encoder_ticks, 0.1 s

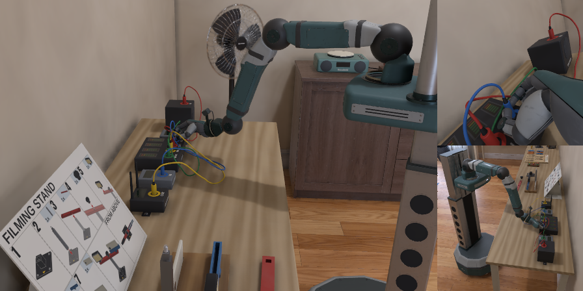R joints -2 83 78 -52 74, 771 58 65, 68 60 -42, 66 -75 0, 1, tips 19 35 106, 18 57 108, 6 45 63. Torso joints 738. Base. Camera -106 1453 698, 41 -83 -38, -90 -44 1
2029,2997,2933,1459,2894,1,19,35,106,18,57,108,6,45,63,738,0,0,2048

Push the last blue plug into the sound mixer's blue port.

2028,3005,2927,1461,2894,0,19,47,99,20,45,101,6,45,63,737,0,0,2048
